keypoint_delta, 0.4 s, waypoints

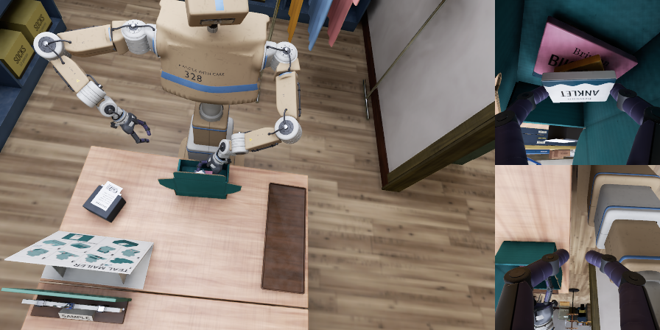R -314 1163 665, 50 87 -3, 6 0 100, 19, tips 0 -18 146, 0 17 147. L -54 1236 508, -47 85 -24, 46 0 -89, 74, tips 0 47 146, 0 -43 147. Base. Camera 1303, 11 90 42, 99 -13 0

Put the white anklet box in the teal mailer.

R500500500499500496499500505t500500499i500500500 L501510500494499513507500486t500489499i500515498 B500500500
